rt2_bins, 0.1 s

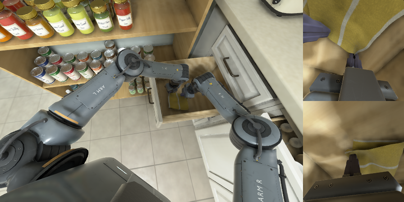R 613 -6 473, 5 22 -97, -88 -45 -14, 0. L 592 96 466, 6 9 -99, -80 60 1, 4. Base. Head 31 69. Camera 208 29 1183, 31 19 -93, 52 -85 0

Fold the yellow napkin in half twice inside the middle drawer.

0 129 126 127 126 126 127 254 128 128 128 128 128 128 236 128 128 128 128 128
